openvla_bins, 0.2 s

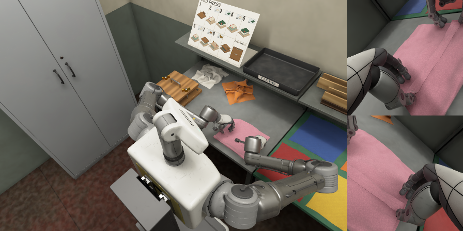R 473 195 1389, 14 64 76, 64 -64 42, 31, tips 15 27 134, 26 74 136, 7 74 135, -11 43 71. L 329 95 1500, 14 64 76, -94 32 -9, 30, tips 15 -28 134, 26 -74 135, 7 -74 135, -11 -43 71. Base. Camera 2050, -14 -64 -76

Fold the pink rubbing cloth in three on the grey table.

130 126 129 128 128 128 76 128 128 128 128 128 128 128 128 128 128 128 128 130 125 130 127 125 125 74 128 128 128 128 128 128 128 128 128 128 128 128 128 128 128
